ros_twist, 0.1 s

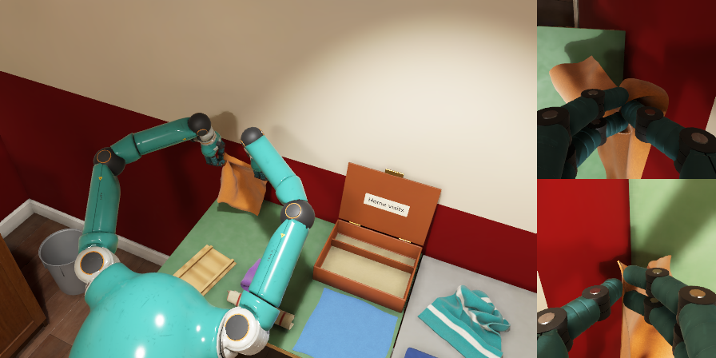R 672 -20 248, 42 0 -91, -91 0 -42, 0, tips 0 -11 147, 12 6 148, -12 4 147. L 667 161 250, 43 -1 -90, 90 0 43, 0, tips 0 4 145, 12 -7 146, -12 -5 146. Base. Camera -461 -559 1336, 68 32 -66, 43 -90 0

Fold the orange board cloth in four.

right_twist: {linear: {x: 0.000, y: 0.000, z: 0.000}, angular: {x: 0.00, y: 0.00, z: 0.00}}
right_gripper: {position: 0.000}
right_thumb: {thumb_x: 0.000, thumb_y: 0.000, thumb_z: 0.000}
right_index: {index_x: 0.000, index_y: 0.000, index_z: 0.000}
right_middle: {middle_x: 0.000, middle_y: 0.000, middle_z: 0.000}
left_twist: {linear: {x: 0.000, y: 0.000, z: 0.000}, angular: {x: 0.00, y: 0.00, z: 0.00}}
left_gripper: {position: 0.000}
left_thumb: {thumb_x: 0.000, thumb_y: 0.000, thumb_z: 0.000}
left_index: {index_x: 0.000, index_y: 0.000, index_z: 0.000}
left_middle: {middle_x: 0.000, middle_y: 0.000, middle_z: 0.000}
cmd_vel: {linear: {x: 0.000, y: 0.000}, angular: {z: 0.00}}
